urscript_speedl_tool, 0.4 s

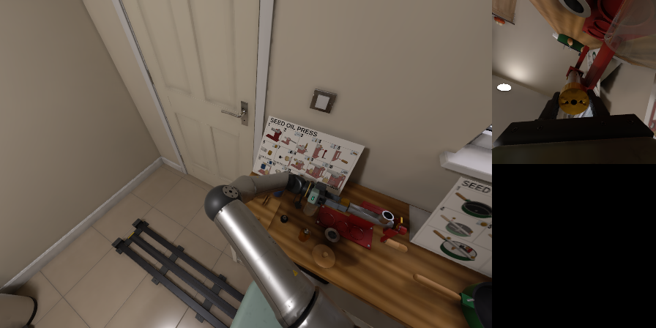R 362 618 335, 87 0 -50, 43 50 75, 52. Base. Head 29 49. Camera 1588, 0 75 66, 100 0 0

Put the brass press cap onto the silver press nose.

speedl(in_tool([0.000, 0.000, 0.000, -0.01, 0.01, 0.00]), a=5)
rq_move(107)
set_base([0.000, 0.000, 0.000])
set_head([0.00, 0.00])
